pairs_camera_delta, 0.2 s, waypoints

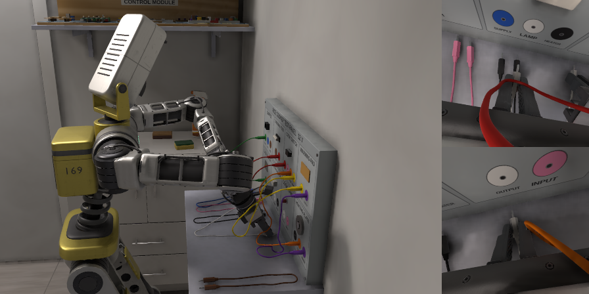R 154 273 1270, 56 76 33, 11 32 -94, 11. L 105 196 1373, 56 76 32, 10 32 -94, 11. Base. Camera 685, 1 -95 -32

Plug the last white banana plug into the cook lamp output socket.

R: position x=-12 y=-7 z=-3 rotation rx=-0.3 ry=-0.2 rz=+0.6 grip=-11 | L: position x=-3 y=+0 z=+0 rotation rx=+0.2 ry=-0.1 rz=+0.4 grip=-11 | base forward=+0 left=+0 turn_left=+0.0
